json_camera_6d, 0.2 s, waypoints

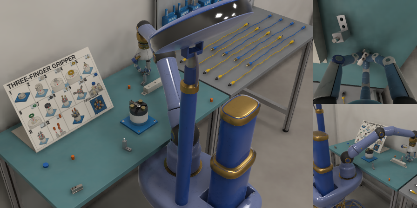R -61 -167 2116, -1 79 61, -46 -55 70, 6, tips 0 -15 145, 6 7 142, -6 7 142. Base. Camera 1170, 1 -80 -61
{"arm": {"position": [-0.061, -0.167, 2.116], "rotation": [-0.887, 0.278, -0.369, -0.462, -0.545, 0.699], "gripper": 0.006, "thumb": [0.000, -0.015, 0.145], "index": [0.006, 0.007, 0.142], "middle": [-0.006, 0.007, 0.142]}, "base": [0.000, 0.000, 0.000]}

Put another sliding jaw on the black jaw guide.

{"arm": {"position": [-0.061, -0.167, 2.116], "rotation": [-0.887, 0.278, -0.369, -0.462, -0.545, 0.699], "gripper": 0.014, "thumb": [0.000, 0.010, 0.129], "index": [-0.016, -0.009, 0.123], "middle": [0.016, -0.010, 0.122]}, "base": [0.000, 0.000, 0.000]}
